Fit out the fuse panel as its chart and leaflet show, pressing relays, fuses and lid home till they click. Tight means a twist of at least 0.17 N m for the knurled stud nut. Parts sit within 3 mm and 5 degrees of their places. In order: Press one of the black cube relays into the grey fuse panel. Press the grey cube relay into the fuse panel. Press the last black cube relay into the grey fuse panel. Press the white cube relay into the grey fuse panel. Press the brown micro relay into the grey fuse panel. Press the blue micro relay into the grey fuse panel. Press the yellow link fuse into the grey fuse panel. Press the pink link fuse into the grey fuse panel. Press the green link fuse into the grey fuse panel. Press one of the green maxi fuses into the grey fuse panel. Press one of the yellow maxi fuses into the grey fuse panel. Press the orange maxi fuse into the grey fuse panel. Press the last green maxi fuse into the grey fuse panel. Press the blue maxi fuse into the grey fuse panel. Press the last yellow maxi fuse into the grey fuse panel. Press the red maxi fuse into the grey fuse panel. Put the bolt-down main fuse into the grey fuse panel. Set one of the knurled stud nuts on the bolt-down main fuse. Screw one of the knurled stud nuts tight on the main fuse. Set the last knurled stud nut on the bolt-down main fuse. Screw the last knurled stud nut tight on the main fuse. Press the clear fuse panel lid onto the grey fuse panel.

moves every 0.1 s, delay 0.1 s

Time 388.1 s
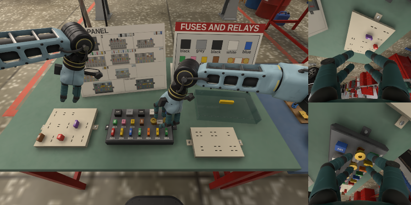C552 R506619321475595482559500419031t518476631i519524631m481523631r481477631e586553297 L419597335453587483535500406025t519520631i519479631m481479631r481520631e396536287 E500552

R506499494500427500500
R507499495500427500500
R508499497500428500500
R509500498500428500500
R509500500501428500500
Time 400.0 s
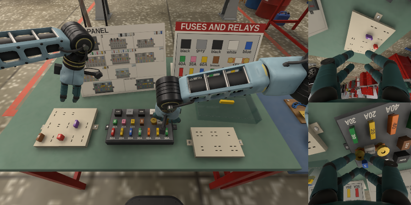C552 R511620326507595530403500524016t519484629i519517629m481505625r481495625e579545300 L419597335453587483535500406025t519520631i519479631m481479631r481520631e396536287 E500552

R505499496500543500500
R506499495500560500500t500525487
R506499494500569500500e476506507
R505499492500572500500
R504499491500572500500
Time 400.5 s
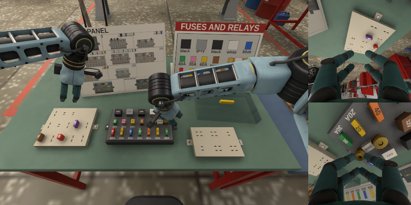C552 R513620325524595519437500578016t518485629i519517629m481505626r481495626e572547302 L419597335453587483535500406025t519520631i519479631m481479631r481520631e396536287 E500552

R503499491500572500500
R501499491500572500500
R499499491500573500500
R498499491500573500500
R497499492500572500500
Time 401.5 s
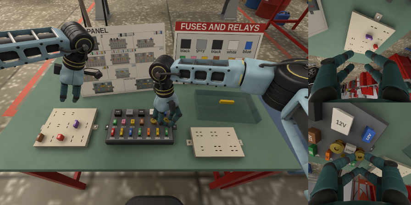C552 R510620319505595470599500516016t518485629i519517629m481505626r481495626e575554302 L419597335453587483535500406025t519520631i519479631m481479631r481520631e396536287 E500552

R493498500500573501500
R493498502500573501500
R494498503499572501500
R494498505499572501500
R496498506499572501500
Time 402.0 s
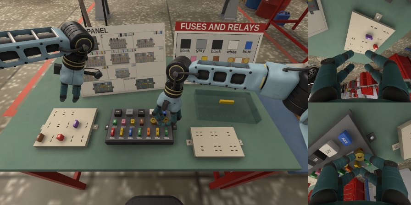C552 R506620320479595478574500432016t518484629i519517629m481505626r481495626e587554297 L419597335453587483535500406025t519520631i519479631m481479631r481520631e395536287 E500552

R497498507500573501500e519491490
R499498507500573501500e514488492
R500498507500573501500
R502498507500572501500
R503499507500572501500i499460473
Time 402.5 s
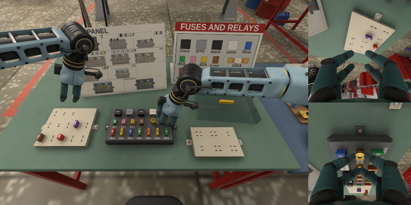C552 R505620324470595506483500401016t518485629i519517630m481505626r481495626e592551294 L419597335453587483535500406025t519520631i519479631m481479631r481520631e396536287 E500552

R504499506500572501500i499460473
R505499505500569501500i499460473e486496508
R504498503500551501500i499460473
R503498502500530500500i499460473
Ri499460473
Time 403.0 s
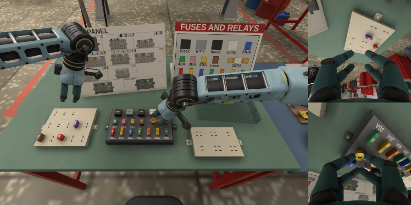C552 R507620326484595527413499450016t518484629i519517630m481505626r481495626e589550296 L419597335453587483535500406025t519520631i519479631m481479631r481520631e396536287 E500552

Ri498460473
R500499500i498460473
Ri498460473
Ri498460473
Rt500513495i499478490m500486492r500514492
Rt500501500i500501500m500499500r500499500
Rt500498500i500502500m500502500r500498500
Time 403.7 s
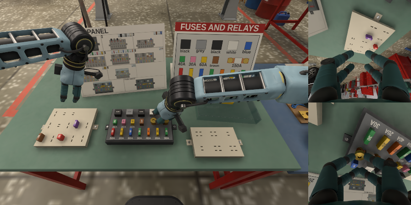C552 R508620327486595528410500456019t518483630i519518630m481506626r481493626e588550297 L419597335453587483535500406025t519520631i519479631m481479631r481520631e396536287 E500552

Rt500496500i500504500m500504500r500496500
Ri500503500
hold
Rm500508502r500493502
Rt500499501i500501501m500511504r500490504
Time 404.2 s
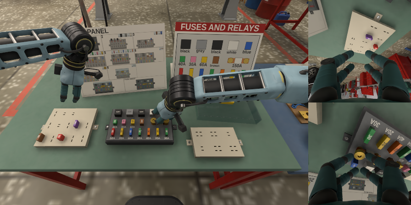C552 R508620327486595528410500456026t518479630i519521630m481510626r481489626e588549297 L419597335453587483535500406025t519520631i519479631m481479631r481520631e396536287 E500552

Rt500498501i500502501m500511504r500489504
R501499499t500498501m500509503r500491503
R500498498500488500500
R498497497500467500500
R496497495500446500500t500499500
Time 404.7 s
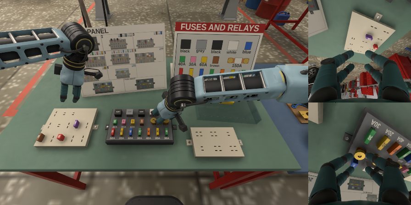C552 R507619326484595526416500446029t518477631i519523631m481522631r481478631e590549296 L419597335453587483535500406025t519520631i519479631m481479631r481520631e396536287 E500552

R495498494500434500500
R496499493501429500500m500501500r500499500e507503496 Le501501501
R497499492501428501500
R498499492501427501500
R500499491500427501500
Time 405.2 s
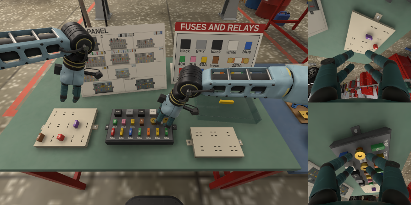C552 R505619323470595502493500400030t518476631i519523631m481523631r481477631e592551295 L419597335453587483535500406025t519520631i519479631m481479631r481520631e396536287 E500552

R502499491500427500500
R503499491500427500500
R504500492500427500500
R505500493500426501500
R506500494500426501500
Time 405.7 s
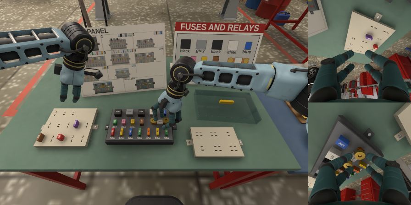C552 R507619320482595475581500441030t518476631i519523631m481523631r481477631e584554299 L419597335453587483535500406025t519520631i519479631m481479631r481520631e396536287 E500552

R508499496500427500500e468499512
R508499497500427500500e470495510
R509499499500427499500
R508499501501427500500
R508499502501427499500
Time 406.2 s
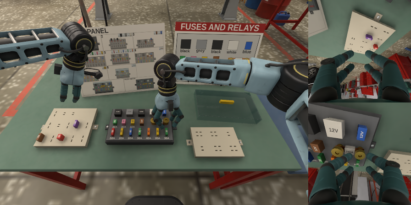C552 R511619319511595471593500537030t518476631i519523631m481523631r481477631e573553302 L419597335453587483535500406025t519520631i519479631m481479631r481520631e396536287 E500552

R507500503500427500500
R506500505500427499500
R505501506500427499500
R504501506500427499500
R502501505500439500500
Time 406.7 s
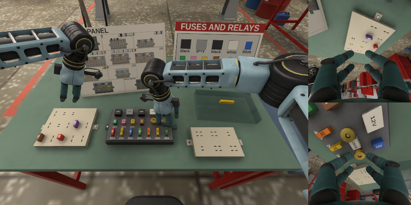C552 R513619322530595494519500598030t518476631i519523631m481523631r481477631e569551303 L419597335453587483535500406025t519520631i519479631m481479631r481520631e396536287 E500552

R501500503500461500500
R501500501500481500500
hold
hold
hold
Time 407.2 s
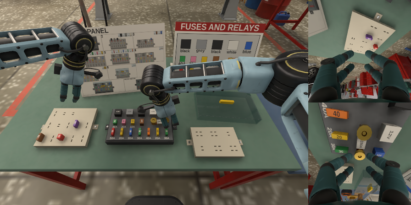C552 R513619323530595505484500599030t518476631i519523631m481523631r481477631e569550303 L419597335453587483535500406025t519520631i519479631m481479631r481520631e396536287 E500552

Rt500506500i500495500m500495500r500505500
Rt500503499i500497499m500497499r500503499
Rt500512496i500482494m500482494r500518494
Rt500504500i500496500m500496500r500504500
Rt500497501i500502501
Rm500502503r500499503
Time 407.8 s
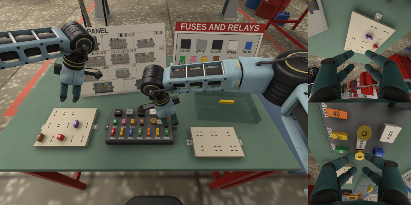C552 R513619323530595505484500599021t518482630i519519630m481513629r481487629e569550303 L419597335453587483535500406025t519520631i519479631m481479631r481520631e396536287 E500552

Rm500499502
Rt500511497i500484495m500487495r500513495
Rt500523491i500468484m500472484r500528484
Rt500529485i500458473m500464473r500536473
R501499499500504500500m500472478r500528478
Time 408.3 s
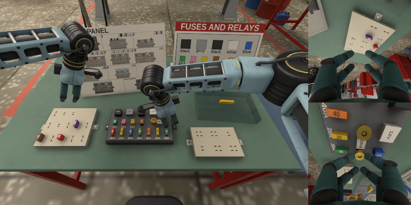C552 R513620323530595504485500599017t518483630i519517630m481505627r481495627e569550303 L419597335453587483535500406025t519520631i519479631m481479631r481520631e396536287 E500552

R501499497500522500500t500527486i500459473m500471479r500529479
R500499494500544500500m500472479r500528479
R499499493500561500500e497506501 Le501500501
R498499492500569500500
R496499492500571500500
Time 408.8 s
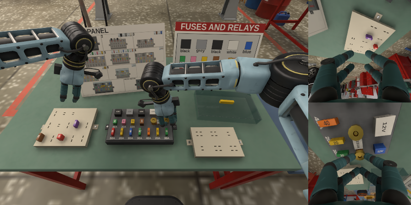C552 R513620321529595490530500595016t518484629i519517630m481505626r481495626e569552303 L419597335453587483535500406025t519520631i519479631m481479631r481520631e396536287 E500552

R495499493500572500500
R494499495500572500500
R493499496500573500500
R493499497500573501500
R493499499500573501500
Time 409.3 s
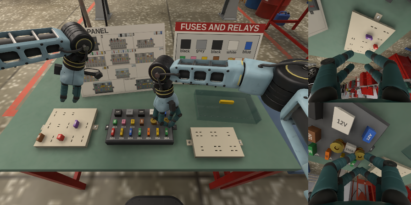C552 R510620319509595470596500527016t518484629i519517630m481505626r481495626e575555302 L419597335453587483535500406025t519520631i519479631m481479631r481520631e396536287 E500552

R493499501500573501500e530499490
R493499502500573500500
R494499504500573500500
R495499505499572501500
R496499506499572501500
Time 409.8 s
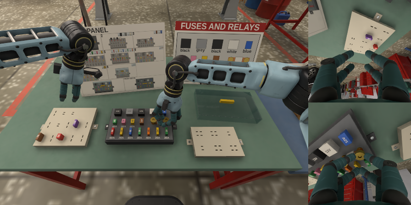C552 R507619320480595478575500434016t518484629i519517630m481505626r481495626e586553298 L419596335453587483535500406025t519520631i519479631m481479631r481520631e396536287 E500552

R498499507500572501500
R499499507500573501500
R501499507500573501500
R502499507500573501500
R503499506500569501500
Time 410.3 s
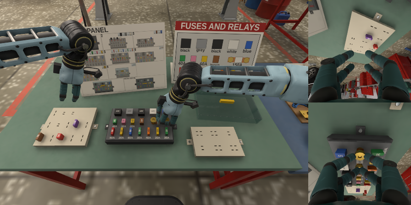C552 R506619324470595505485500401016t518484629i519517630m481505626r481495626e592550294 L419596335453587483535500406025t519520631i519479631m481479631r481520631e396536287 E500552

R503499504500550501500
R502499502500529501500
hold
hold
hold
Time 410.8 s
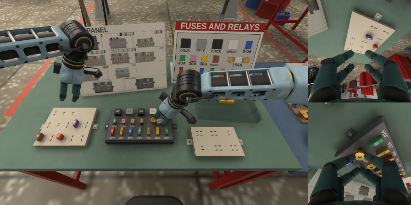C552 R506619326476595519437500423017t517484630i519517630m481505626r481495626e592549295 L419596335453587483535500406025t519520631i519479631m481479631r481520631e396536287 E500552

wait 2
Rt501514494i500476489m500484491r500516491
Rt500501500i500501500m500501500r500501500
Rt500498500i500502500m500502500r500498500
Rt500496500i500504500m500504500r500496500
Rt500494500i500504500m500509501r500490501
Rt501494501i500504500m500512503r500488503
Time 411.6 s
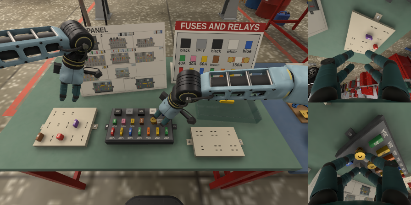C552 R506619326476595520436500423025t517480630i519521631m481508627r481492627e592549295 L419596335453587483535500406025t519520631i519479631m481479631r481520631e396536287 E500552

Rt501497501m500512503r500488503
Ri500501500r500491502
Rm500505501r500494501
Ri500499500m500503501r500496501
R500498498500490500500
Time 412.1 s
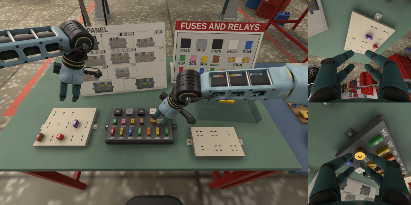C552 R506619326476595520436500423032t518476631i519524631m481521630r481478630e592549295 L419596335453587483535500406025t519520631i519479631m481479631r481520631e396536287 E500552

R499497496500472500500m500502501e504498498
R498496494501456500500
R498497493501445500500
R499499493501441500500
R499501493500439500500
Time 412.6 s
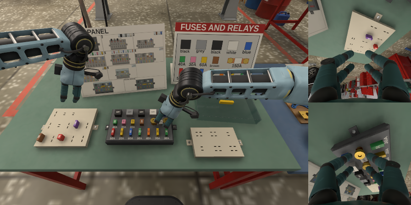C552 R506620324470595507477500403031t518476631i519523631m481523631r481477631e592551294 L419598335453587483535500406025t519520631i519479631m481479631r481520631e396537287 E500552

R500502493500439500500
R501503492500439500500
R502502493500449501500
R502501495500467501500
R501500497
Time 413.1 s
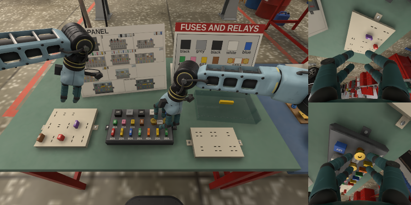C552 R506620321474595483553500415031t518476631i519523631m481523631r481476631e588555297 L419598335453587483535500406025t519520631i519479631m481479631r481520631e396537287 E500552

R501500498500494500500
hold
hold
R500500499
Rt500506500i500495500m500494500r500505500
Rt500504499i500496499m500496499r500504499
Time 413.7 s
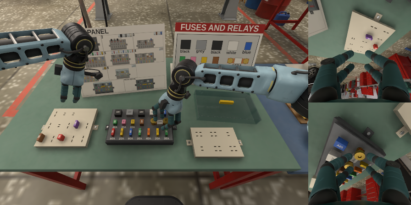C552 R506620320475595481560500420031t518476631i519523631m481523631r481476631e587555297 L419598335453587483535500406025t519520631i519479631m481479631r481520631e396537287 E500552

Rt500512496i500482494m500481493r500519494
Rt500522490i500467484m500467483r500534484
Rt500523489i500464480m500465480r500535481
Rt500519492i500469484m500481490r500519490
Rt500521490i500466481m500480488r500520488
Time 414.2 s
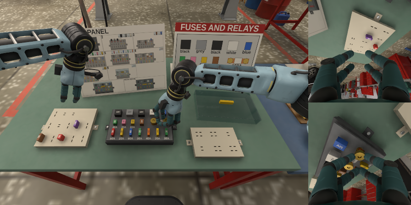C552 R506621320475595481560500420017t518484629i519517630m481504626r481494626e587555297 L419598335453587483535500406025t519520631i519479631m481479631r481520631e396537287 E500552

Rt500524488i500463477m500477485r500523484
R500499499501501500500t500525487i500461475m500476482r500525482
R500499500501510500500
R500499501500520500500
R499500502500528500500
R499500503500531500500
R499500503500532501500e508494497
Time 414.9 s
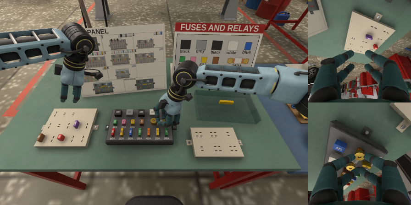C552 R506621321472595487542500409016t518484629i519516630m481504625r481494626e590554296 L419598335453587483535500406025t519520631i519479631m481479631r481520631e396537287 E500552

R499500504500533501500
R500500504500534501500
R500500504500532500500
R500500502500524500500
hold
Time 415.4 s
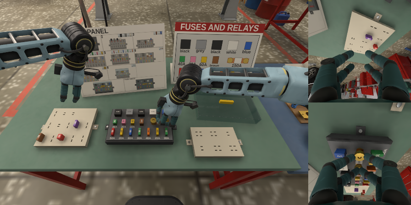C552 R505620323469595500500500400017t517484629i519516630m481504625r481494626e592552295 L419597335453587483535500406025t519520631i519479631m481479631r481520631e395536287 E500552

hold
hold
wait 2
Rt501513494i500479490m500487492r500514492
Rt500501500i500501500m500499500r500499500
Rt500498500i500502500m500502500r500498500
